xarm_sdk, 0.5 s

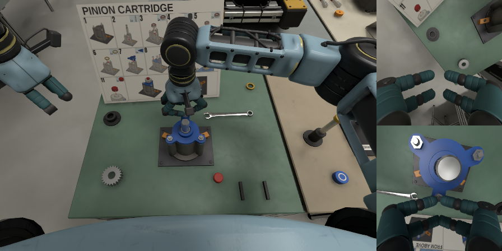R 418 4 105, 0 0 -100, -18 98 0, 3, tips 19 -10 109, 19 9 109, -19 5 107, -19 -5 107. L 372 287 216, 0 0 -100, -60 -80 0, 14, tips 19 15 109, 19 -15 109, -19 -14 109, -19 14 109. Base. Camera 120 0 543, 49 -2 -87, -3 -100 0
right.set_servo_cartesian([417.8, 3.9, 104.6, -179.9, -0.2, -169.7])
right.set_gripper_position(21)
right.move_thumb(18.6, -10.0, 109.1)
right.move_index(18.6, 9.0, 109.2)
right.move_middle(-18.6, 4.8, 106.8)
right.move_ring(-18.6, -4.8, 106.9)
left.set_servo_cartesian([372.4, 286.7, 215.6, 179.8, 0.0, -37.1])
left.set_gripper_position(104)
left.move_thumb(18.5, 15.0, 109.2)
left.move_index(18.6, -14.9, 109.2)
left.move_middle(-18.6, -14.2, 108.6)
left.move_ring(-18.6, 14.2, 108.6)
base.move(0.0, 0.0, 0.0)

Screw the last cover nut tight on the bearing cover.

right.set_servo_cartesian([408.4, -15.7, 104.2, -179.9, 0.2, -237.8])
right.set_gripper_position(0)
right.move_thumb(18.6, 2.5, 98.4)
right.move_index(18.6, -10.0, 92.2)
right.move_middle(-18.6, -8.4, 93.8)
right.move_ring(-18.6, 8.5, 93.9)
left.set_servo_cartesian([372.0, 286.5, 216.0, 179.9, 0.1, -37.1])
left.set_gripper_position(103)
left.move_thumb(18.5, 14.9, 109.2)
left.move_index(18.6, -15.3, 109.4)
left.move_middle(-18.6, -13.7, 108.0)
left.move_ring(-18.6, 13.7, 108.0)
base.move(-0.1, 0.0, 0.0)
